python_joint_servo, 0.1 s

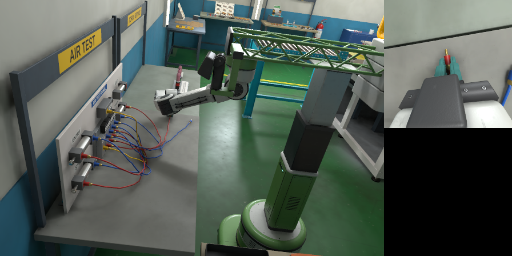R joints 6 62 95 73 -67 -48 7, 660 -502 18, 1 -50 -87, -100 -3 0, 14. Torso joints 522. Base. Camera 545 1331 953, -2 -87 -49, -99 -4 12
arm.servo_j([0.104, 1.078, 1.658, 1.279, -1.173, -0.840, 0.114])
arm.gripper.move(0.014)
torso.move(0.522)
base.move(0.000, 0.000, 0.000)

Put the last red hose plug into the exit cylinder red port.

arm.servo_j([0.101, 1.086, 1.654, 1.293, -1.169, -0.852, 0.099])
arm.gripper.move(0.000)
